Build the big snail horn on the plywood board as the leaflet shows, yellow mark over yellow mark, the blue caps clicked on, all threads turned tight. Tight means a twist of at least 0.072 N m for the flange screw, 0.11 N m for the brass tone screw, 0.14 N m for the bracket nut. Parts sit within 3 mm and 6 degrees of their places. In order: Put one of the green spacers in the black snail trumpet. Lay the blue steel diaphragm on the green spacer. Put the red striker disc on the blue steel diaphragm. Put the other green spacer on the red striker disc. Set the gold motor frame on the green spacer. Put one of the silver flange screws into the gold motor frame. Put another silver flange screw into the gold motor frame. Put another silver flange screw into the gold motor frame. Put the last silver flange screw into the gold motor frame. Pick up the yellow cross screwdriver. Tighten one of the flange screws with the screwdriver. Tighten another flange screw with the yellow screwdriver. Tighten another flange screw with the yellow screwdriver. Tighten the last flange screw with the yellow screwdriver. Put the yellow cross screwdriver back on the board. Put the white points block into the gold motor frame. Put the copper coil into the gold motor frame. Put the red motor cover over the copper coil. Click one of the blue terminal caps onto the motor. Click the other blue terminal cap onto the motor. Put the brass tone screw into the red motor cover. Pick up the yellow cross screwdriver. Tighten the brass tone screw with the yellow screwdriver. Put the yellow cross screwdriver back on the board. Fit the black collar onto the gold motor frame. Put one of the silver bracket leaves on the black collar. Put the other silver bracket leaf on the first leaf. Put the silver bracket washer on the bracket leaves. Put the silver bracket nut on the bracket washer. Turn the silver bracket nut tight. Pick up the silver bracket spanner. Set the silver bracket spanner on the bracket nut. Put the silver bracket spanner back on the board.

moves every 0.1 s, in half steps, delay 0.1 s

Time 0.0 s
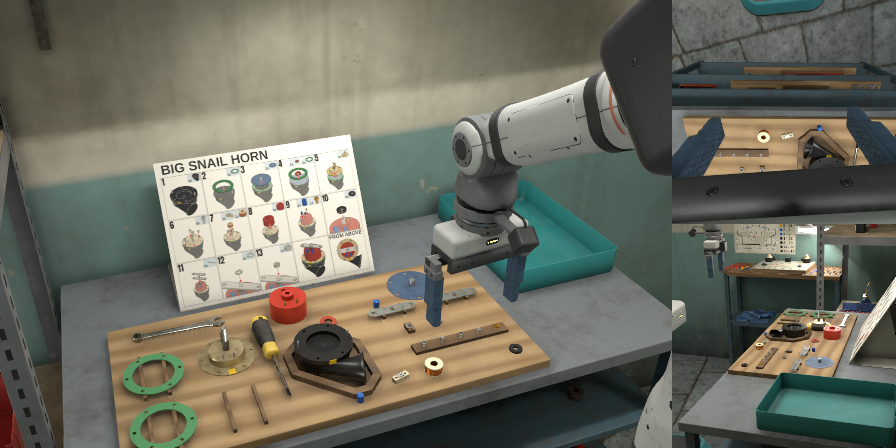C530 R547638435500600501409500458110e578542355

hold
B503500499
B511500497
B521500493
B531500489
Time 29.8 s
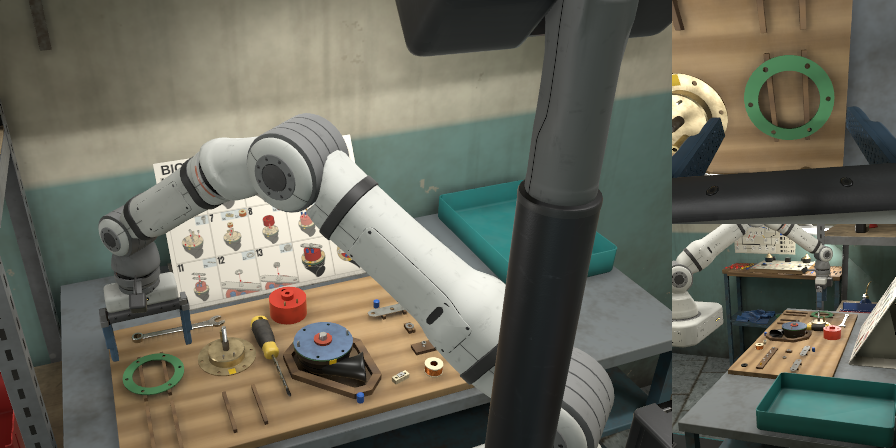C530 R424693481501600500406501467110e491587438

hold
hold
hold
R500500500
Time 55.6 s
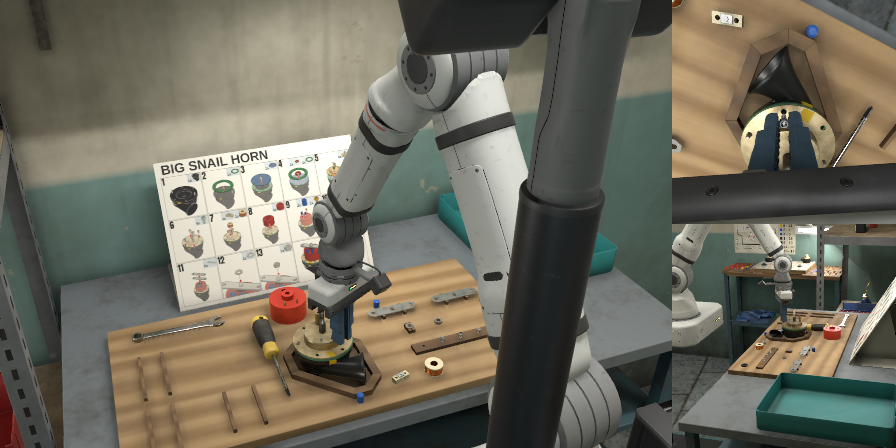C530 R504689483500600500434500425008e534556437

R500514500
R500512500500500500497
R500506500500500500497
R502502501500500500497
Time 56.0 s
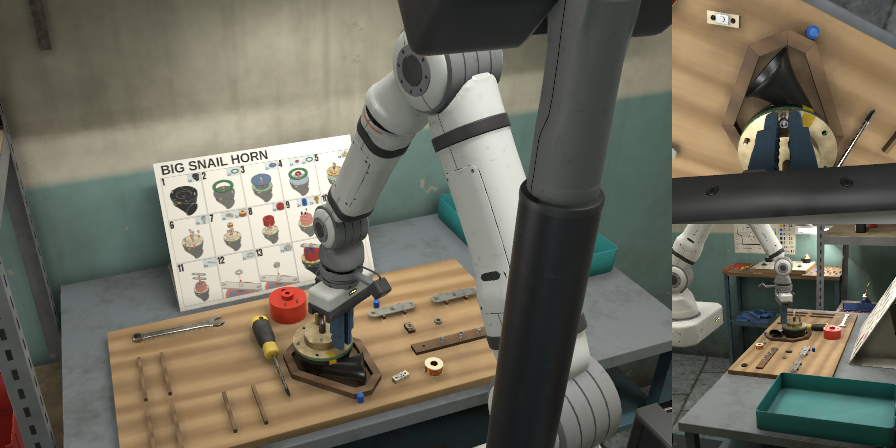C530 R504692483500600499433499425008e533558439

R501498498500500500497
R501498498500500500497
R500500500500500500497
R500500500500500500497
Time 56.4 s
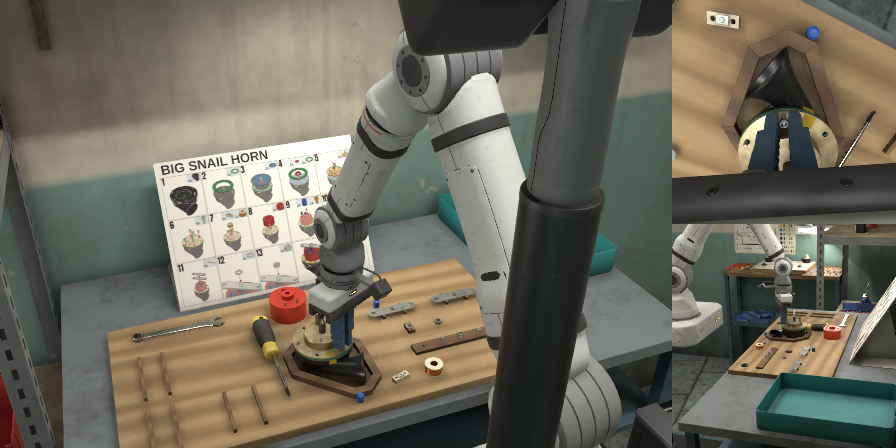C530 R504692483500600499433499425008e533558439

R500504500500500500497
R500510500500500500497
R500512500500500500497
hold
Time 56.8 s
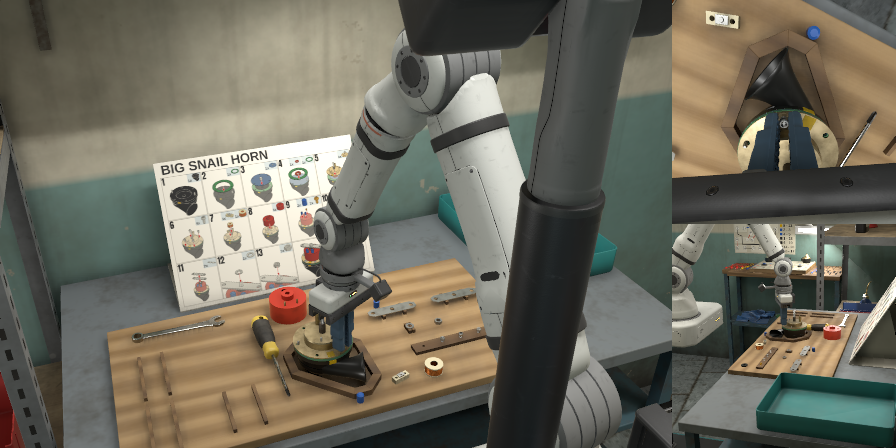C530 R504693483500600499433499425008e533558439

hold
R500502500500500500510
R500502500500500500506
hold
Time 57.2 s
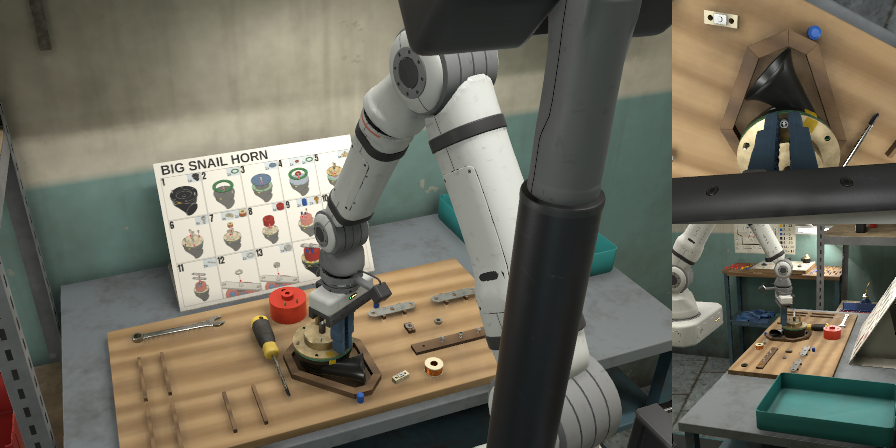C530 R504694483500600499433499425009e533559440

hold
hold
hold
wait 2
R500478500
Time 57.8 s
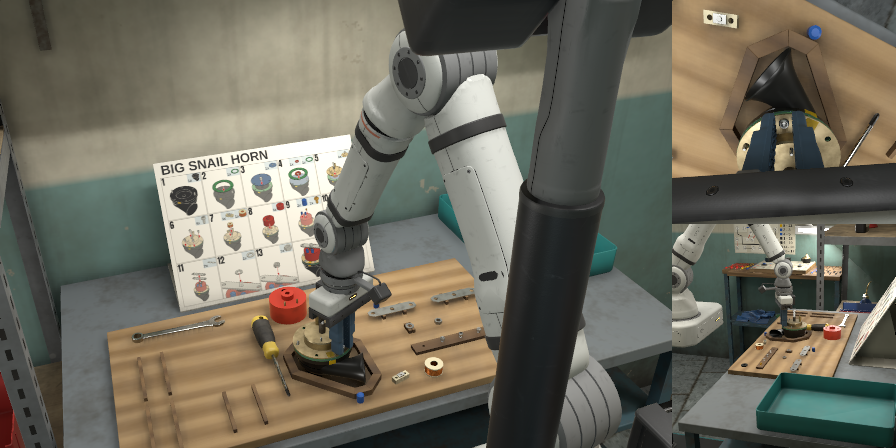C530 R504694483500600499433499425014e532559440

R504458501
R527456510500504500500
R554474519500510500508
R583498533500516500500
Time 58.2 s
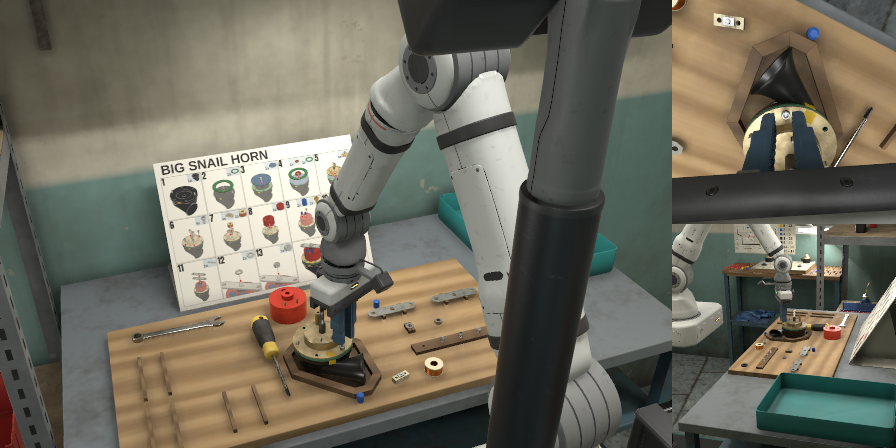C530 R506688484500600499433499426014e536556437

R602516541500520500500
R615526544501520498500
R616528545503520499500
R611526542503520499500
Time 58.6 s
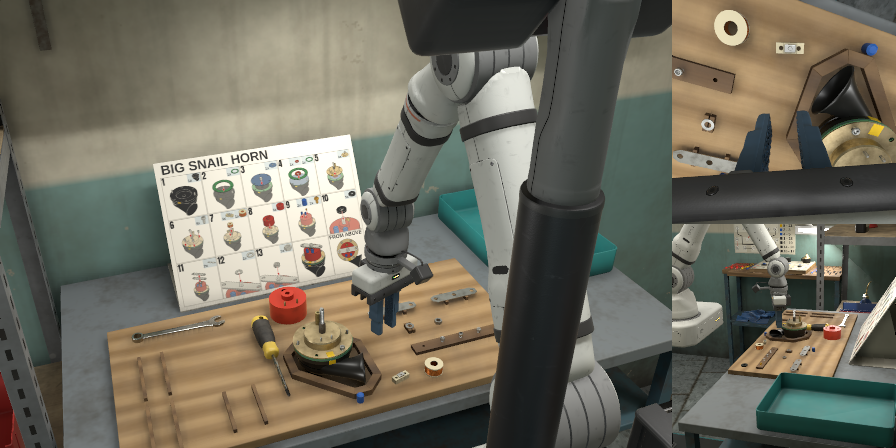C530 R525690491499600499424499435022e545556441

R605524540501520498500
R583520533501516498500
R560514525501512498500
R531506511
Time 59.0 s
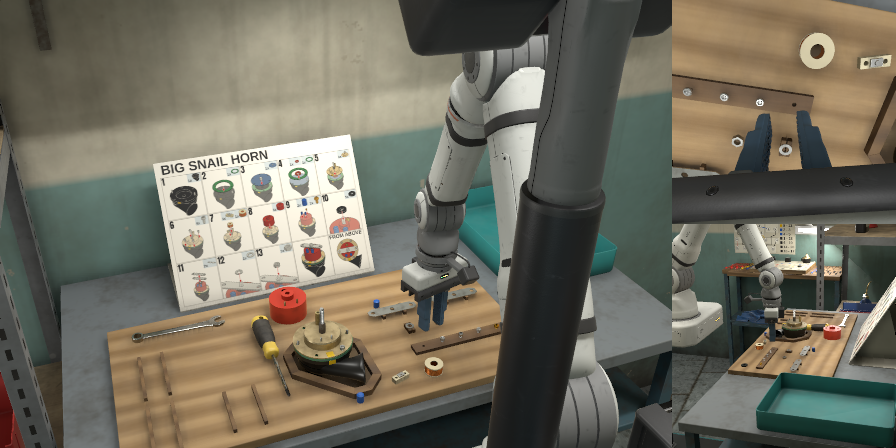C530 R546695499499600499416499445022e554559448

R512502503
hold
hold
R500508500500508500500
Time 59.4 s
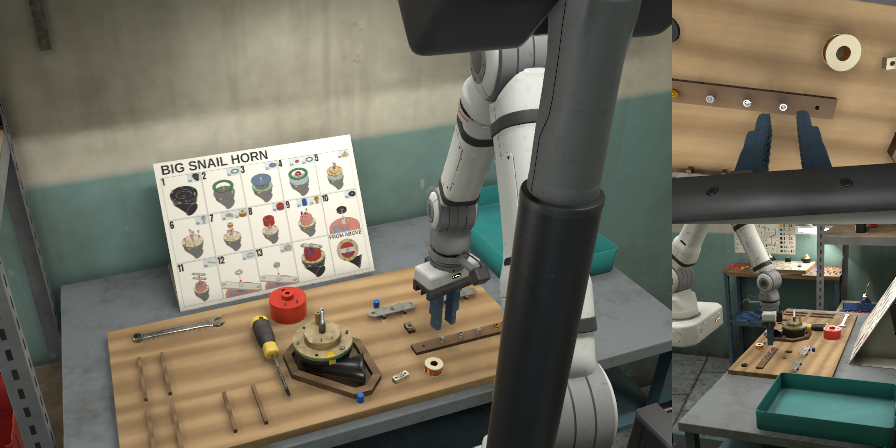C530 R550696501500600500415500447022e556559450

R501516498500516500500
R501524498500524500500
R501526498501524498500
R501530498500518500500
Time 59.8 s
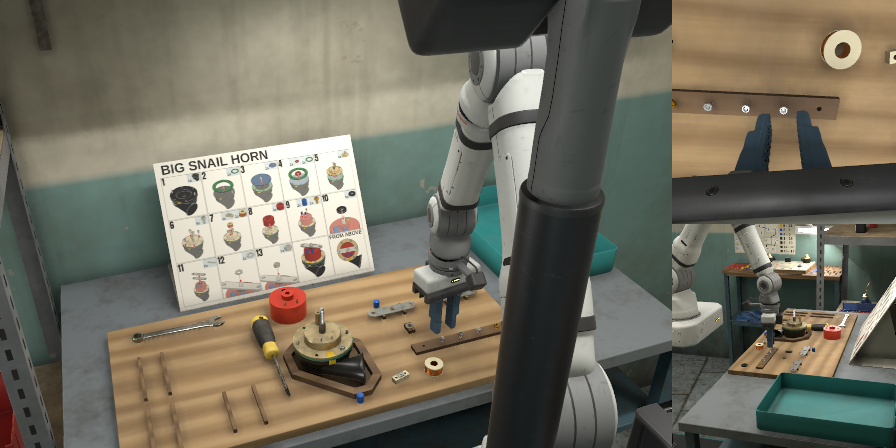C530 R550698501500600500410500456022e556561452

R501528498500508500500
R502520501
hold
R500500500
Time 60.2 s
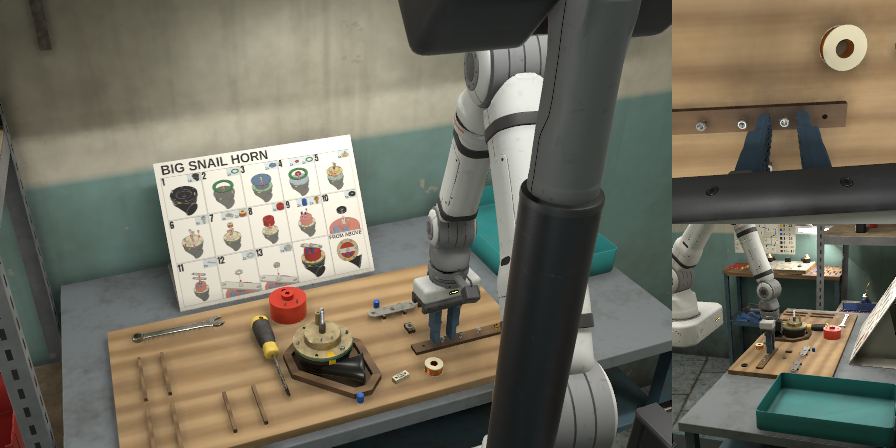C530 R550704501500600500407500463022e555564456

R499498497500500500495
hold
hold
R500500500500500500495
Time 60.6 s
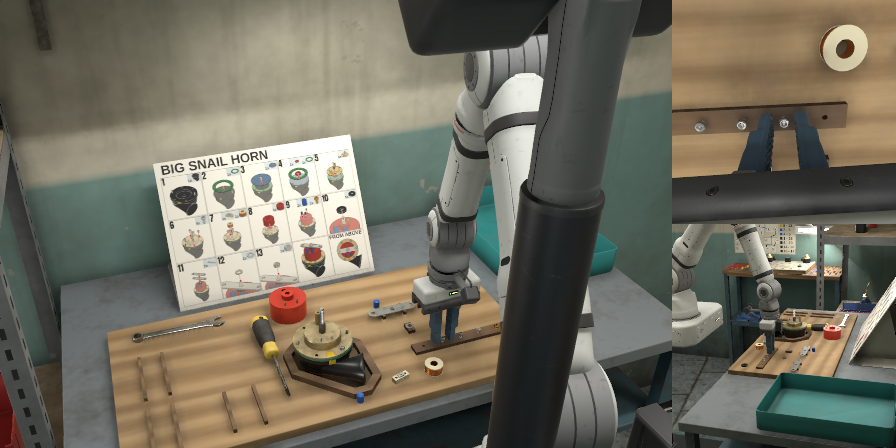C530 R550704500500600500407500463017e555564456

hold
R500500500500500500497
hold
R500500500500500500497
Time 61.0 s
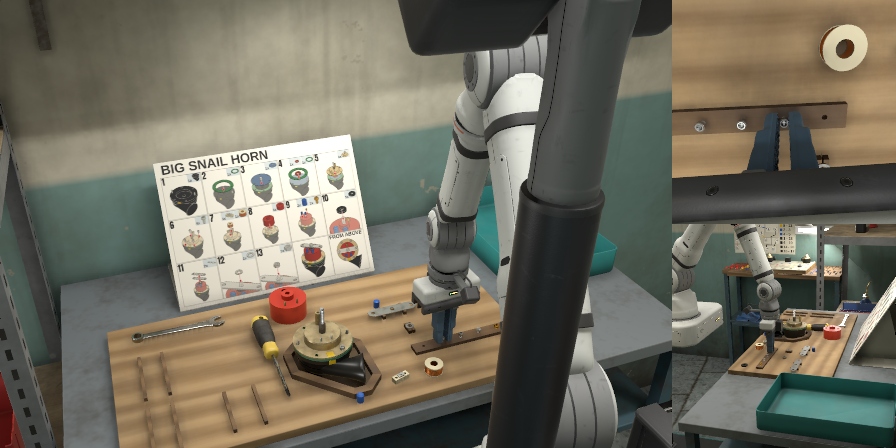C530 R550704500500600500407500463009e555564456

hold
hold
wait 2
R500486500500500500497
R500470500500500500497
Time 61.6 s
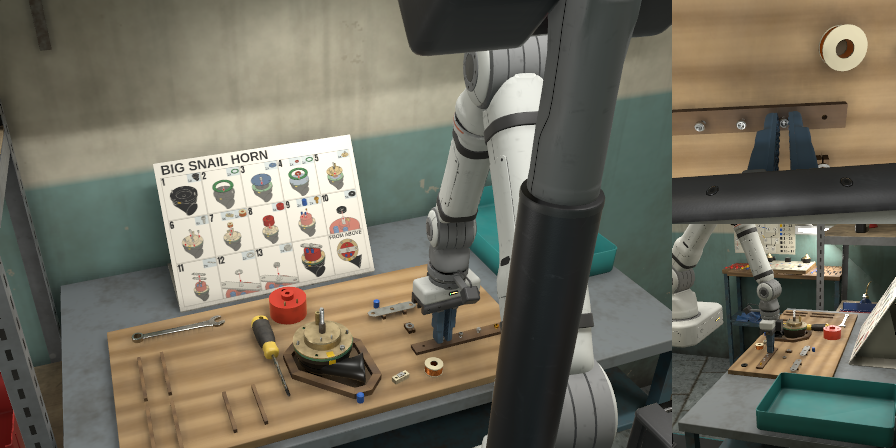C530 R550704500500600500407500463008e555564456

R497450498500500500497
R486442493500502500497
R450446481500514500497
R414458470500526500497
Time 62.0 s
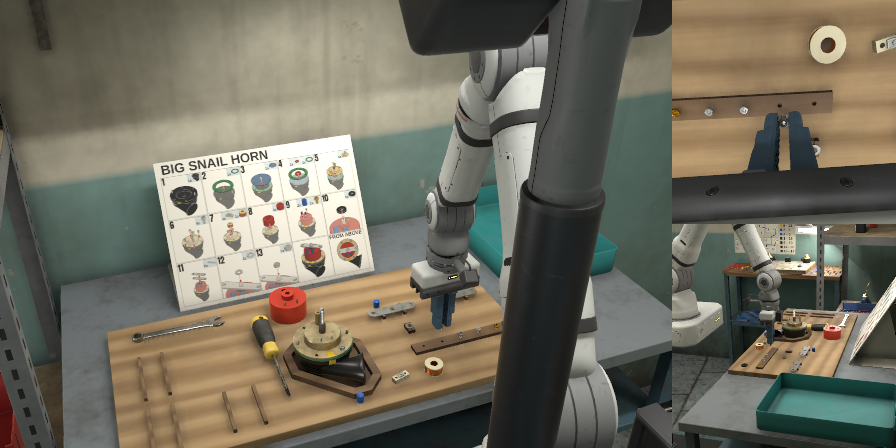C530 R548694500500600500407500464008e555559449

R391468462500532500497
R386474458500534500497
R385478456500534500497
R384478457500534500497
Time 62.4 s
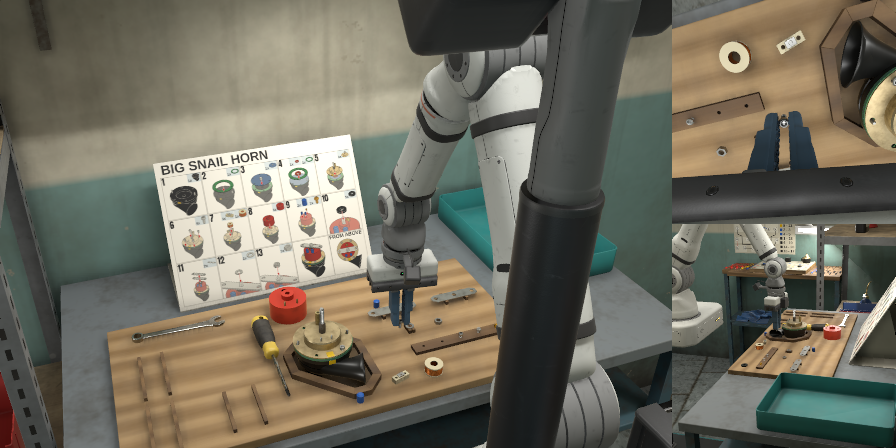C530 R527688492501600500401501486008e547555440

R383478459499532502497
R384480457499532502497
R392492460499530502497
R405508466499528502500
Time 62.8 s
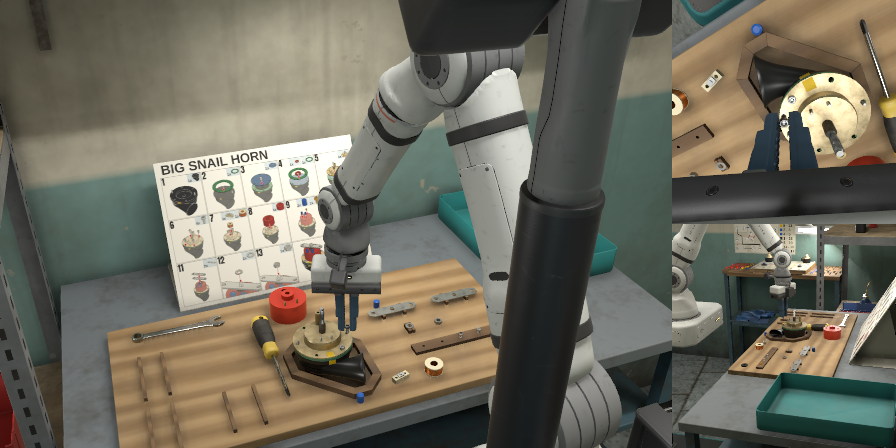C530 R504683483501600500400501509008e538554434

R439528479499518502500
R474538492
R496530499
hold
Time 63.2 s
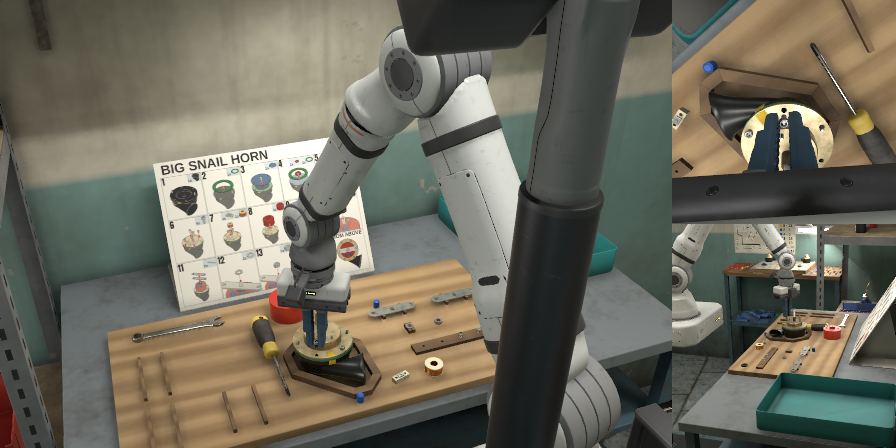C530 R493689479500600500402500519008e530557434

hold
hold
R502504501499500502500
R500510500498500503500
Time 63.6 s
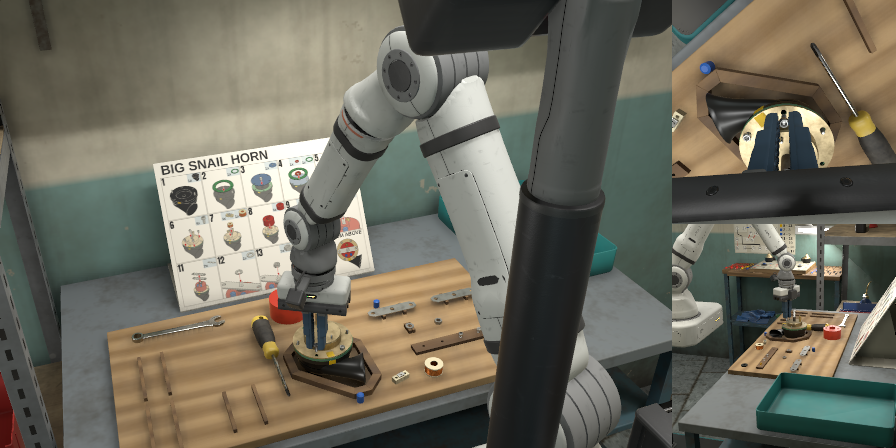C530 R493690480500600500402500519008e529557435

R500514500
R500514500
hold
hold
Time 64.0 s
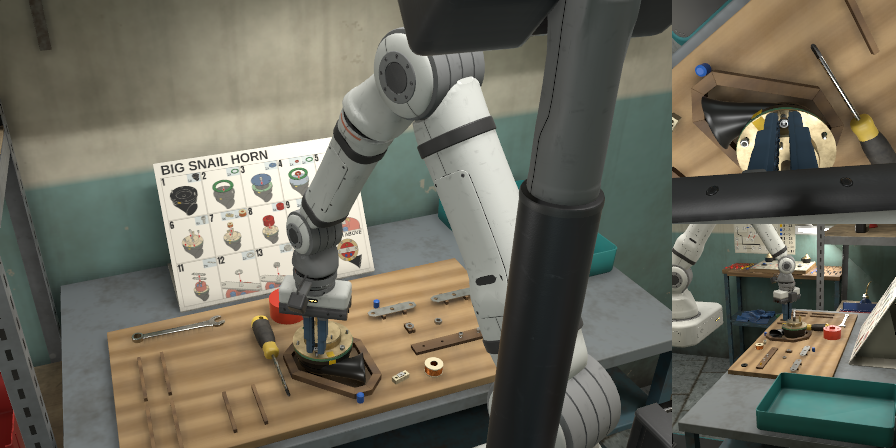C530 R493692480498600499402499519008e528559437

hold
R501508498
R500514500
R500512500
hold
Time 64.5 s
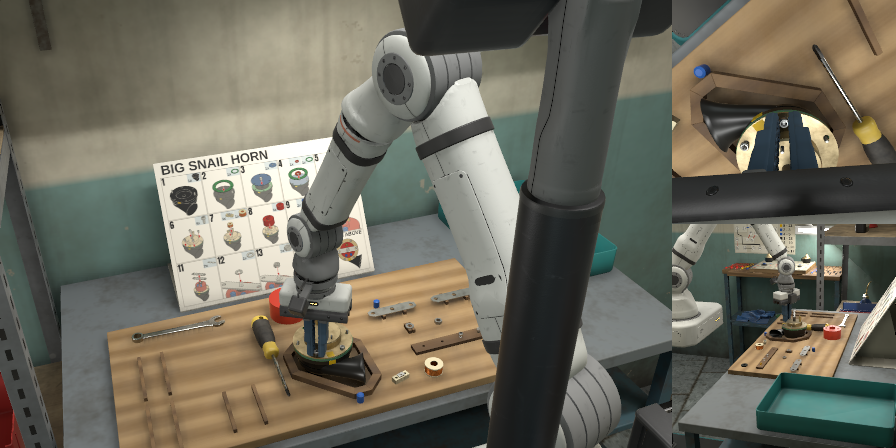C530 R493694479498600499402499519008e527559438

hold
R500502500500500500510
R500502500500500500506
hold
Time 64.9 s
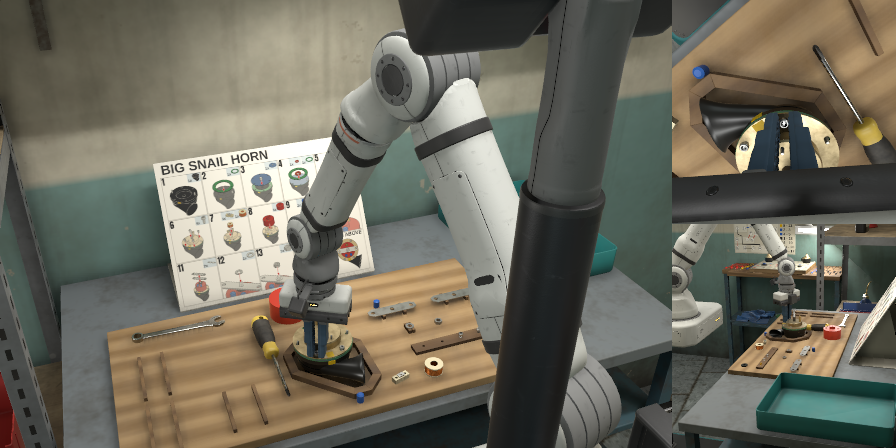C530 R493694479499600499402499519009e527560438

hold
hold
hold
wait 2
R500474500
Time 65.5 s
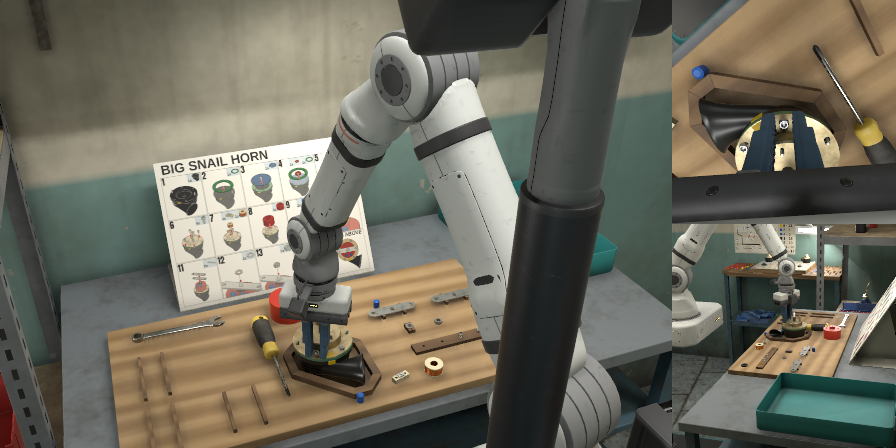C530 R493694479499600499402499519014e527560438

R505452503
R533448512500492500500
R567466522500484500508
R600492537500476500500
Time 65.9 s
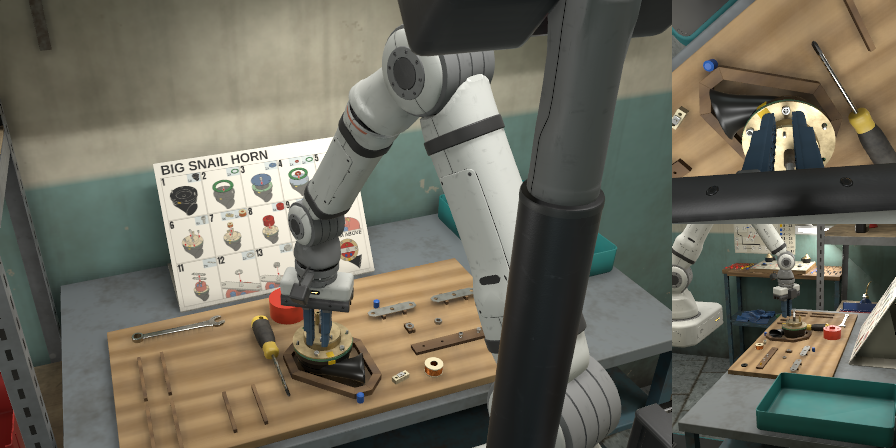C530 R495687480499600499401499517014e532556435

R620512543501470498500
R628522546501468498500
R628524546501468498500
R630524547501468498500
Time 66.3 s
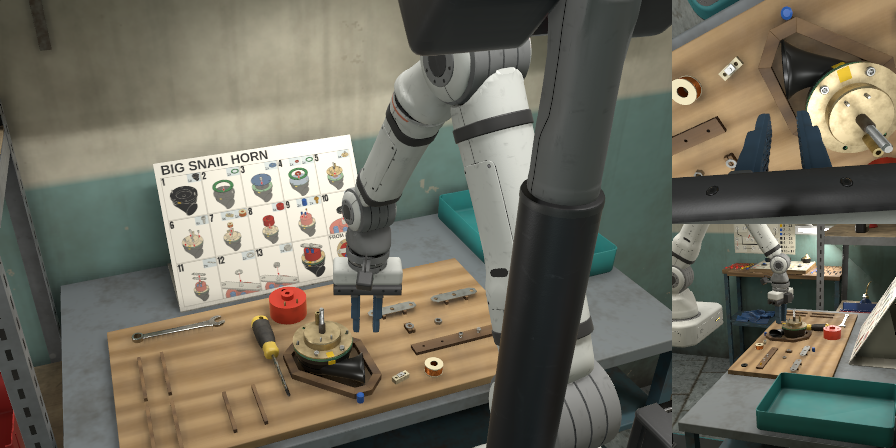C530 R518688488499600499400499498022e542555438

R630524547503468499500
R627524548503468499500
R619522545501470498500
R598520536502474497500
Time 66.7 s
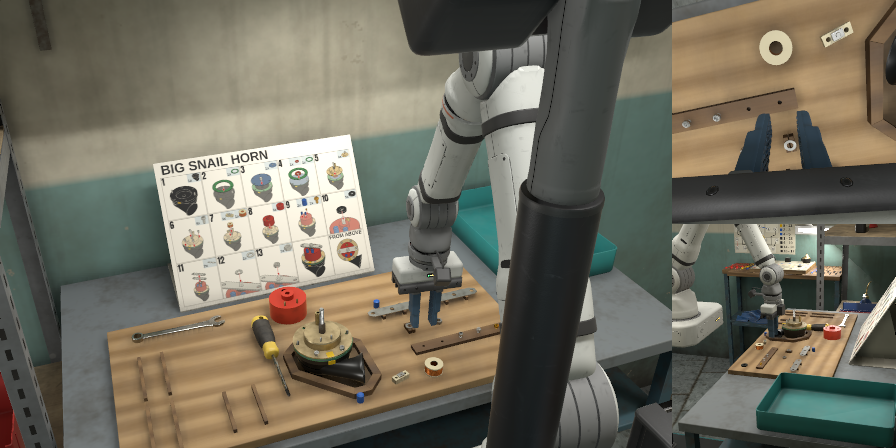C530 R544692498499600500403499476022e553557446

R572514526501482498500
R536508514501490498500
R513502506
hold
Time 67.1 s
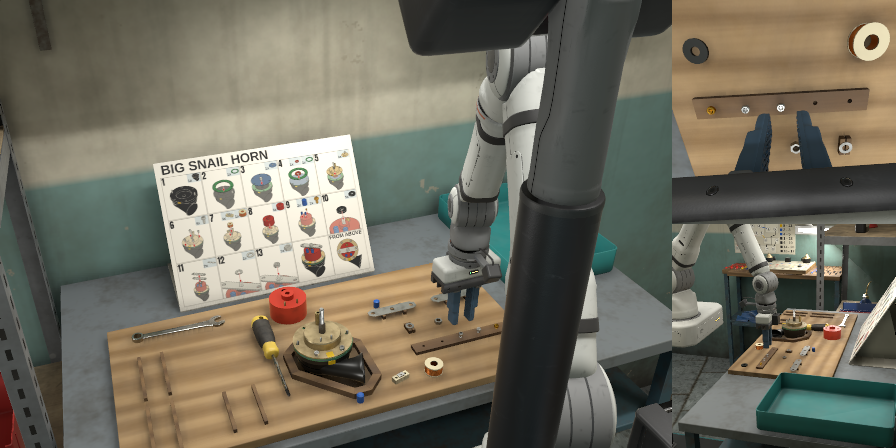C530 R559695503499600500407499463022e561560451

hold
hold
R500518500500492500500
R501536498500486500500
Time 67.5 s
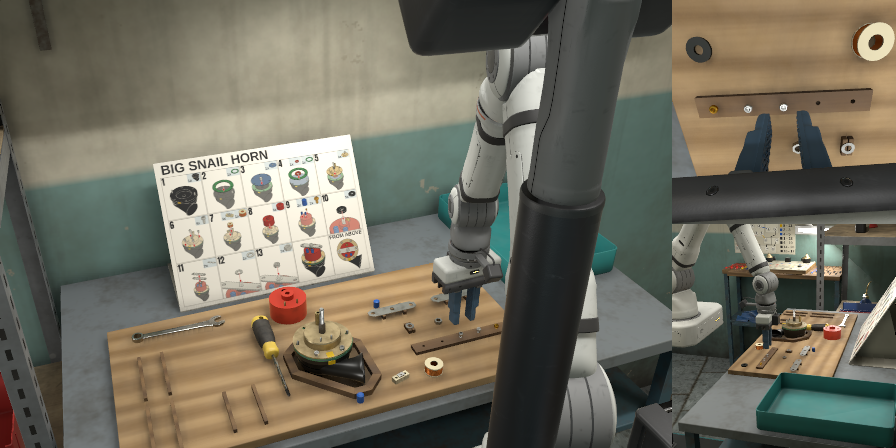C530 R559696504500600500407500463022e560560451

R501544498500486500500
R500536500
R500522500
hold
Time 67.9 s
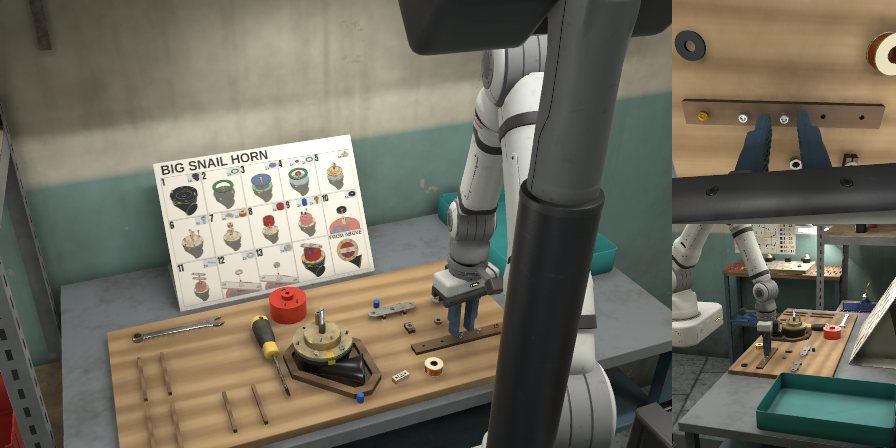C530 R559703503500600500410500456022e560564456

hold
R500498500500500500495
hold
hold
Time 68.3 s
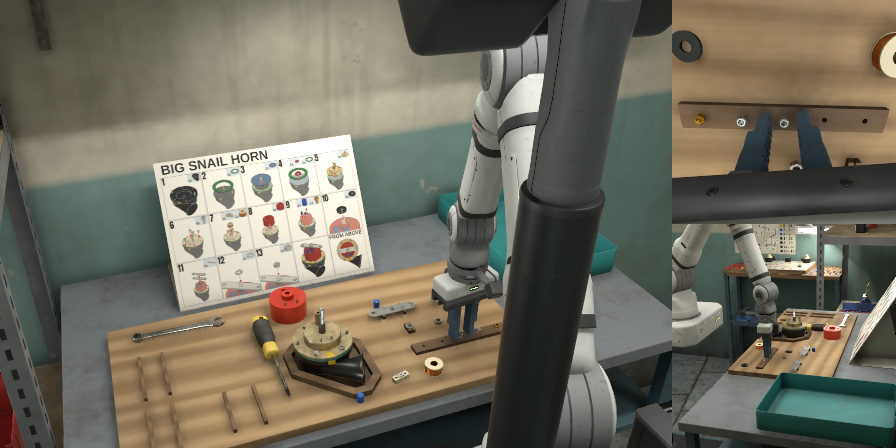C530 R559704504500600500410500456022e560565457

R500500500500500500495
R501500498500500500495
R501500498500500500496
R500500500500500500496
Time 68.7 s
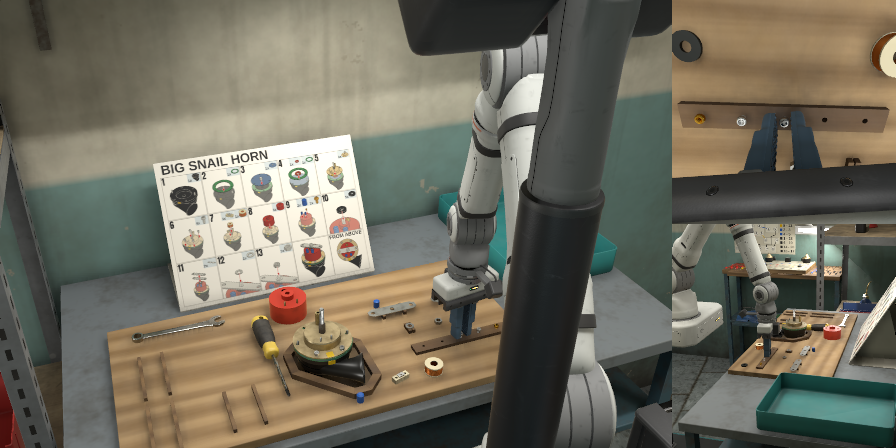C530 R559704503500600500410500455010e560565457

hold
R500500500500500500497
hold
hold
hold
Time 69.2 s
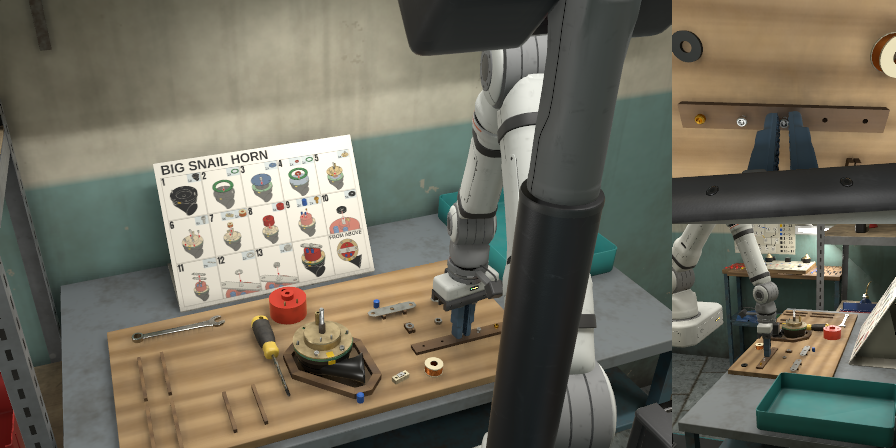C530 R559704504500600500410500455008e560565457

R500486500500500500497
R498470499500500500497
R496448499500500500497
R487434498500498500497
R450436496500490500497
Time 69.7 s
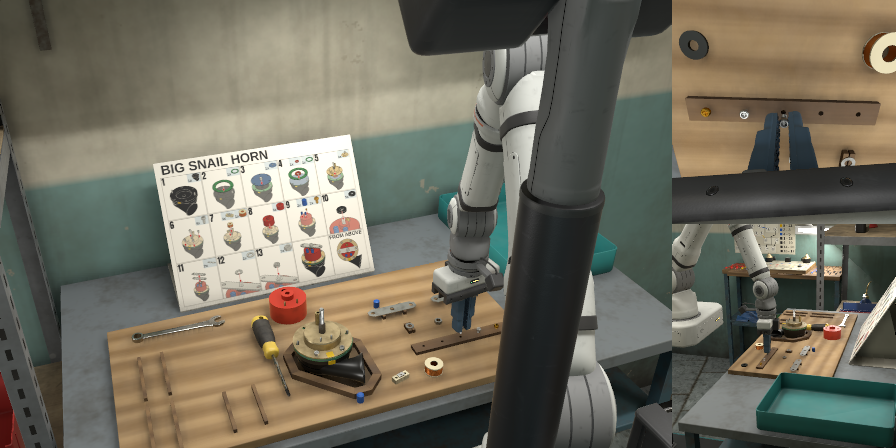C530 R559699503500600500410500456008e560562453

R410448491500484500497
R381462491500480500497
R374470491500478500497
R372474490500478500497
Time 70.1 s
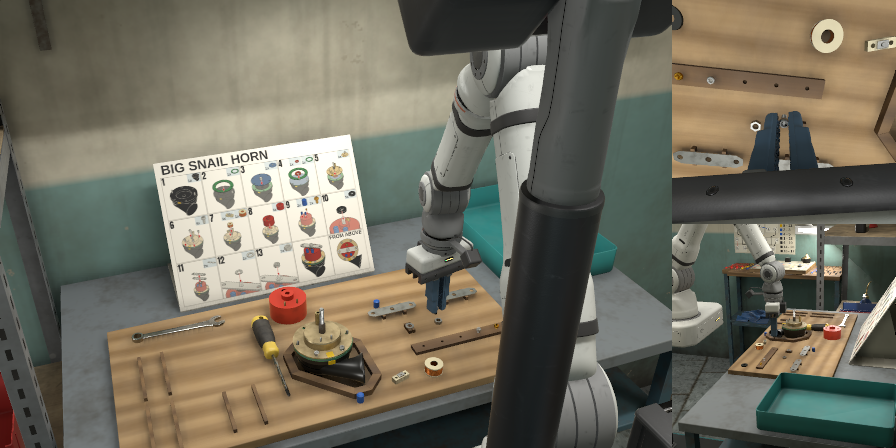C530 R544688502500600501415501447008e553556445

R370474491499478502497
R368474490499478502497
R370476491499478502497
R370476491500478500497
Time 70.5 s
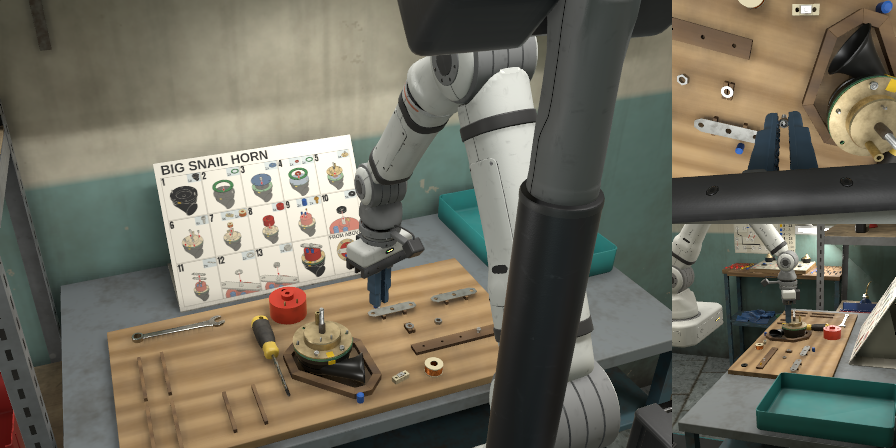C530 R518682500501600500424501435008e542556441

R374480491499478502497
R393508492499482502497
R418540494499486502500
R454558496
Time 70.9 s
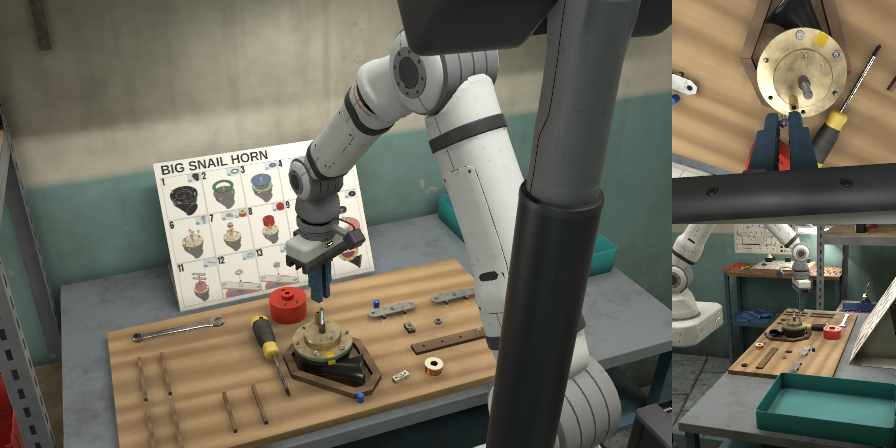C530 R493679498501600500434500425008e531559440

R484556499502496501497
R500534500502500501497
R500512500502500501497
R500500500500500500497
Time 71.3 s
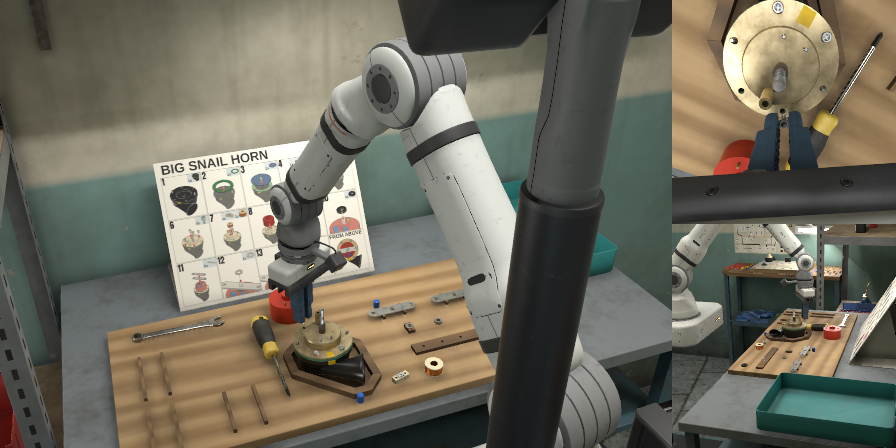C530 R487689498501600500437501422008e525564445

R501500498500500500497
R502500501499500502497
R500500500499500502497
R500500500500500500500
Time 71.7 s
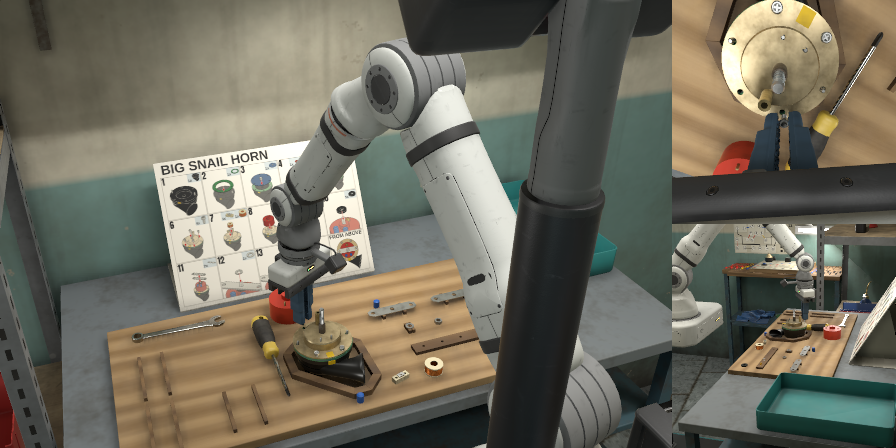C530 R487690498500600500437500422008e525565445

R500502500501500498497
R502508501501500498497
R503512502501500498497
R503514499500500500497
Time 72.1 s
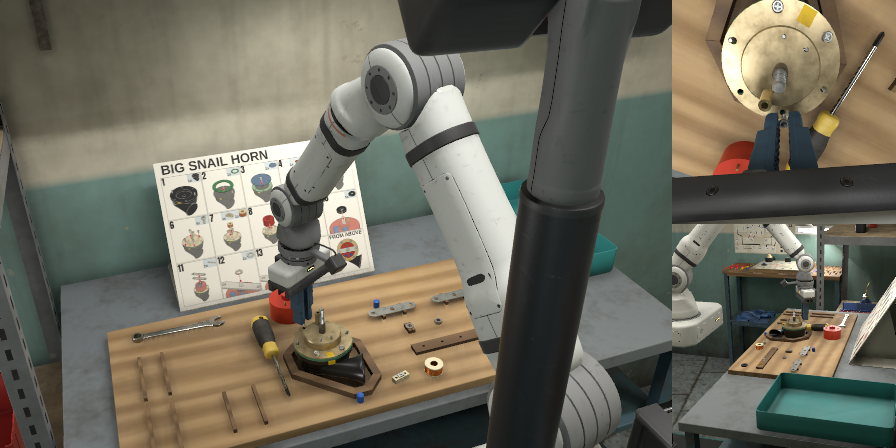C530 R487690498501600500437501422008e525565445

R501510498500500500497
hold
R500500500500500500497
R500498500500500500497
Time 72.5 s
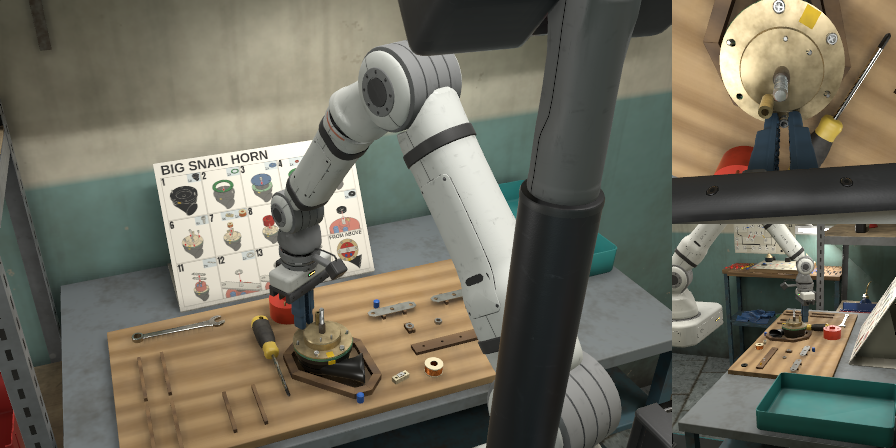C530 R487692498501600500437501422008e524566446

R500498500500500500497
R500500500500500500497
R500500500500500500497
R500504500500500500497
R502510501500500500497
R500512500500500500497
R500508500500500500497
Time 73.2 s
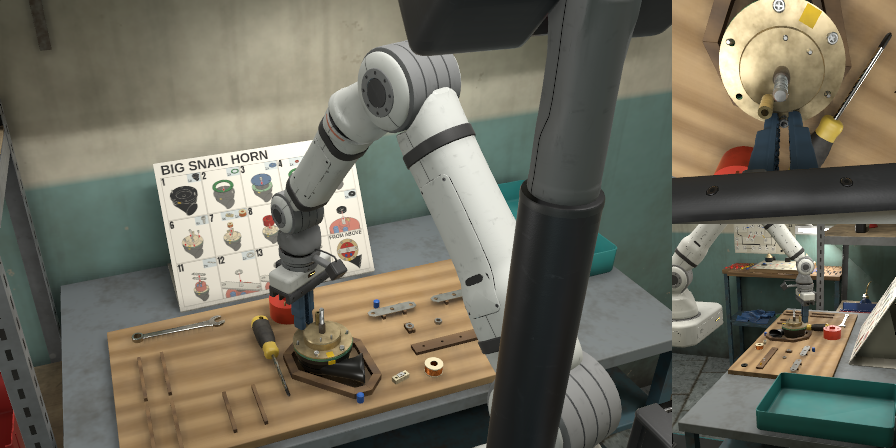C530 R487693498501600501437501422008e524566447

hold
hold
R500502500500500500506
hold
hold
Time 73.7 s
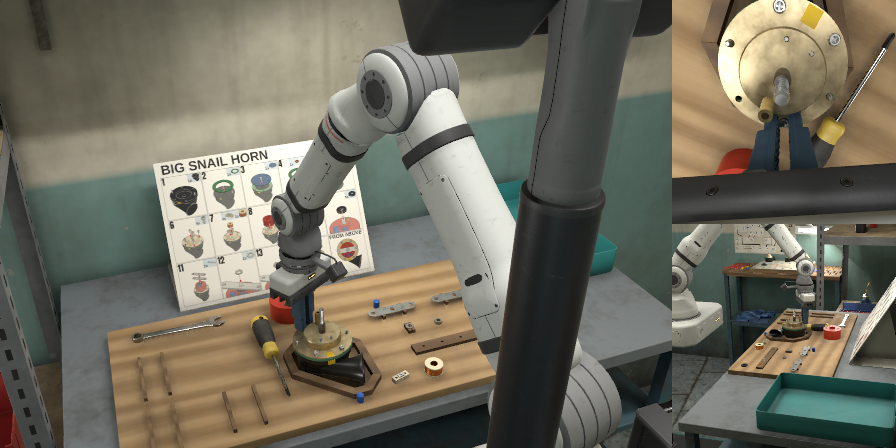C530 R487694498501600501437501422008e524567447

hold
hold
hold
R500478500
R500456500
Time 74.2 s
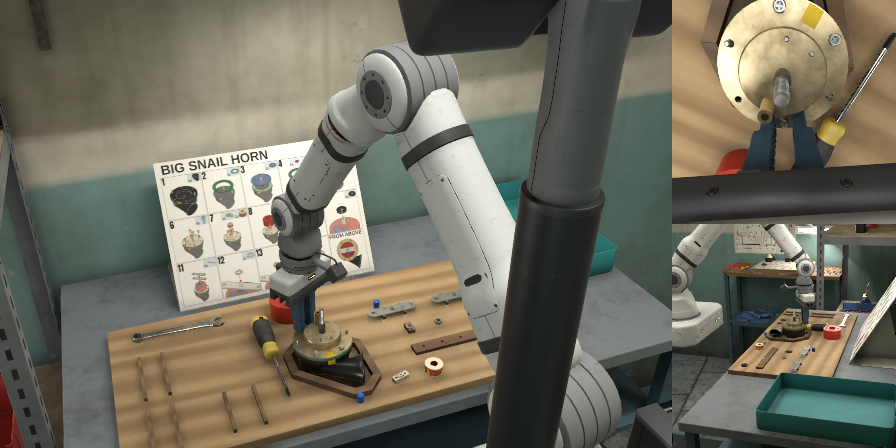C530 R487694498501600501437501422014e524567447

R501442498
R503442499
R512438500500502500500
R529438503500506500508
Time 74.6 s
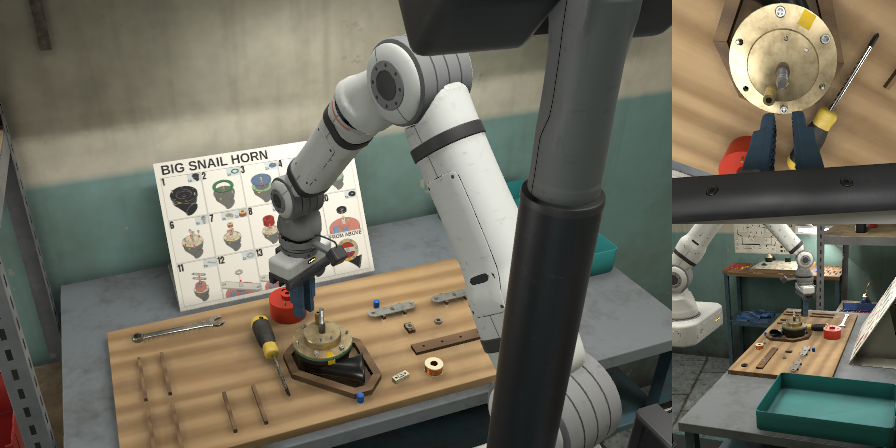C530 R488684498501600501437501422014e527562443

R568464506500516500500
R600502511500526500500
R620528514500530500500
R623532514500530500500
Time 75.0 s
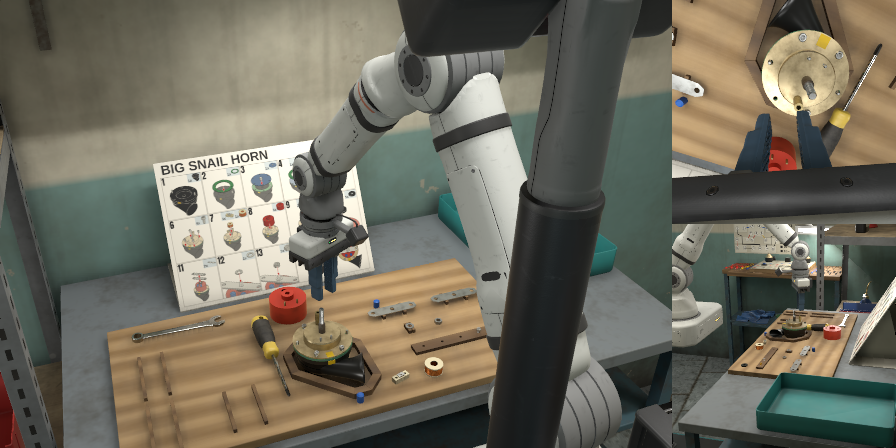C530 R500677499500600501429501429022e535557439

R624530512500528500500
R623528514500528500500
R623530514500530500500
R621530513500530500500
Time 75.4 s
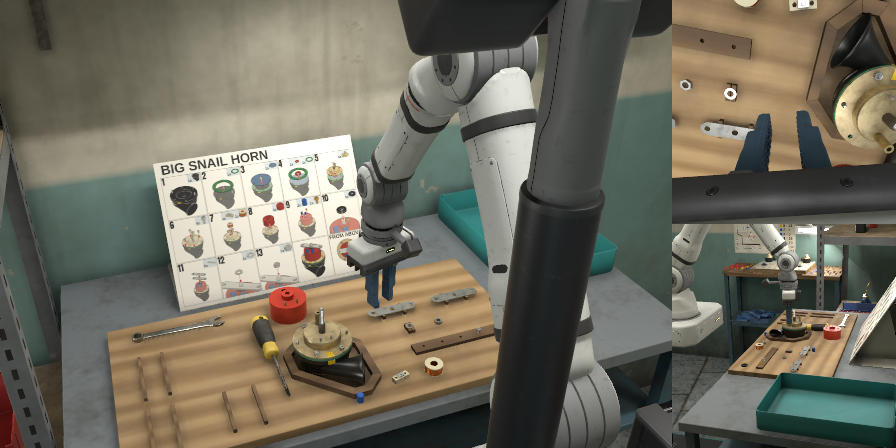C530 R525684502500600500417500445022e545556442

R622530511499530497500
R623530514499528497500
R618530513500528500500
R609528512500526500500
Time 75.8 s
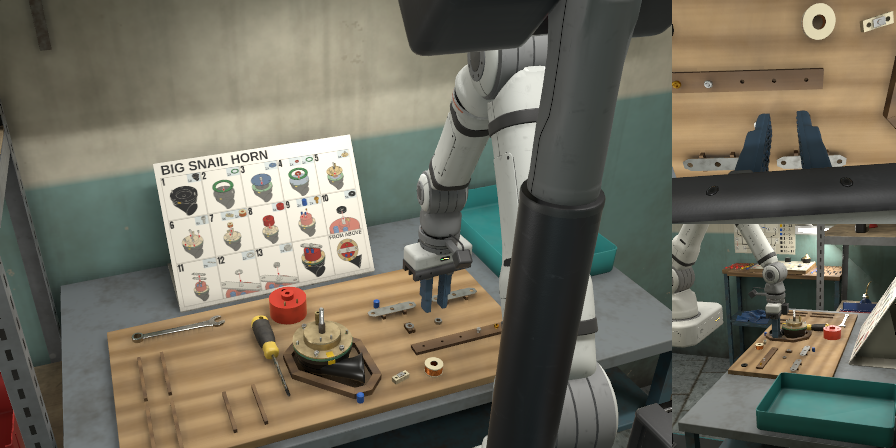C530 R549690505500600500407500463022e556558448

R583524509501522498500
R553522506501514498500
R525512502501508498500
R509504501
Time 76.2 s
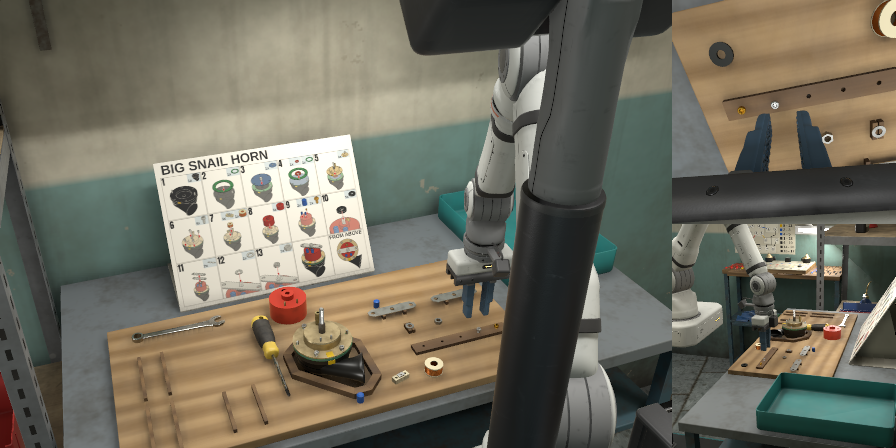C530 R567695507499600500402500478022e564561452

R502500501
hold
hold
R500506500500508500500
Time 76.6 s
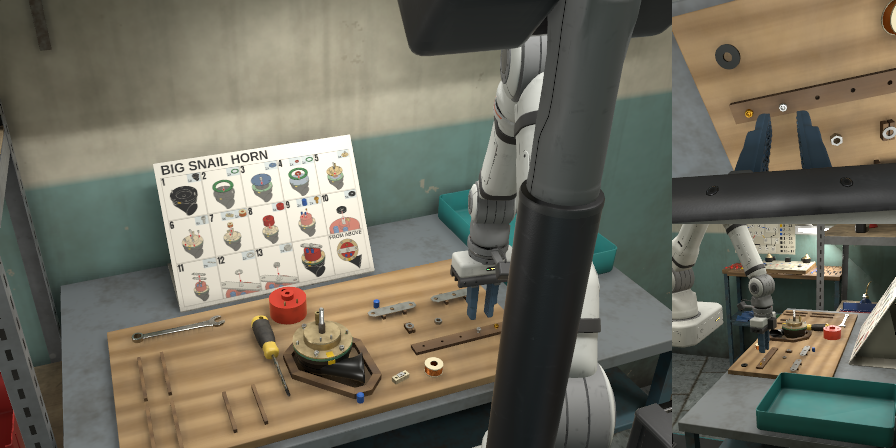C530 R568696507500600501402500479022e565561453

R500516500500516500500
R501524498500522500500
R501528498498524499500
R501530498500518500500
